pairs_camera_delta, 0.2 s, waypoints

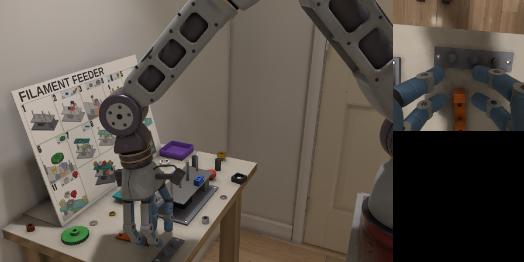R -83 199 744, 17 94 31, -34 35 -87, 30, tips 18 -23 147, 18 23 147, -18 23 147, -18 -23 147. Base. Camera 495, -1 -93 -37

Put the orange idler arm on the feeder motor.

position x=+0 y=+3 z=+1 rotation rx=+0.0 ry=+0.0 rz=+0.1 thumb thumb_x=+0 thumb_y=+0 thumb_z=+0 index index_x=+0 index_y=+0 index_z=+0 middle middle_x=+0 middle_y=+0 middle_z=+0 ring ring_x=+0 ring_y=+0 ring_z=+0 | base forward=+0 left=+0 turn_left=+0.0
